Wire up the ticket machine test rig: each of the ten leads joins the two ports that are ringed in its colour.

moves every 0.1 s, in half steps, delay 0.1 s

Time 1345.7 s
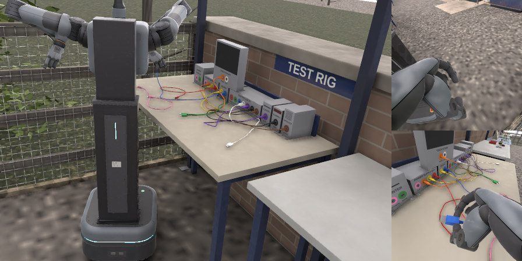C525 R459653809535588533563504422004t517531607i525557610m506546562r486544555e486560783 L300647751453588501474485595018t517478608i526430609m506456575r487460567e288566706

hold
hold
B499500495
B498500486
B497500475
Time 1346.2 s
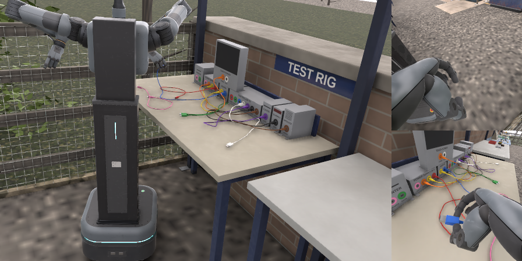C525 R461653808535588532561504421004t517531607i525557610m506546562r486543556e487560781 L300647753453588502475485596018t517478608i526430609m506456575r487460567e289566708

B496500465
L504498502 B495500456
B494500448
R502500498 B493500442
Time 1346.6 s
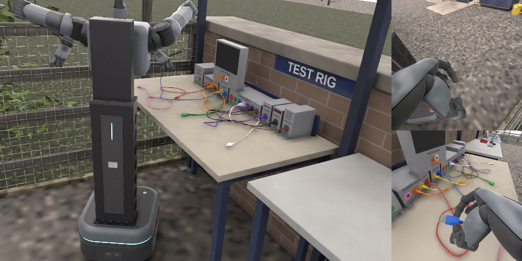C525 R476653799539588528551504414004t517531607i525557610m506546562r486543556e498560769 L310647765454588507487485598018t517478608i526430609m506456575r487460567e292566722

B492501436
R502498498 B491501430
B491501425
B491501422
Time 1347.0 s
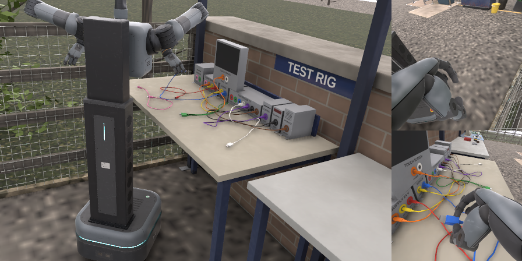C525 R497652779544588519532504405004t517531607i525557610m506546562r486543556e513560746 L327647781456588517508485599018t517478608i526430609m506456575r487460567e301566743

L502500500 B490501420
B490501420
B490501421
B491501423
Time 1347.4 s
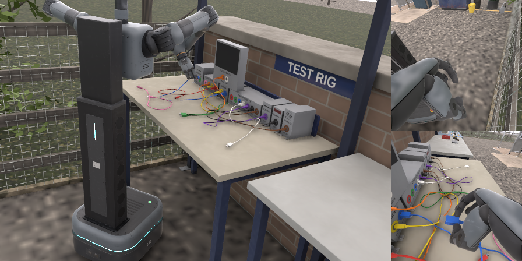C525 R516653752547588508508504400004t517531607i525557610m506546562r486543556e523560716 L352647795462588527532485594018t517478608i526430609m506456575r487460567e317566764

B491501426
B491501430
B492501436
B493501443
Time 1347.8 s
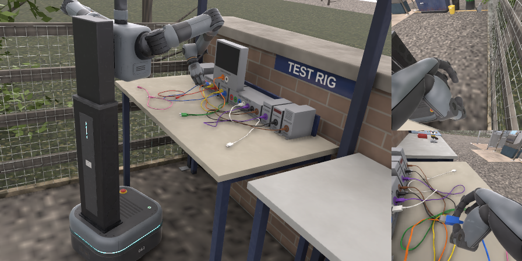C525 R527653725548588497486504401004t517531607i525557610m506546562r486543556e526560688 L376647802468588535551485584018t517478608i526430609m506456575r487460567e335566780

L498500500 B494501450
B495501458
R498500502 B496500467
L498500500 B497500476
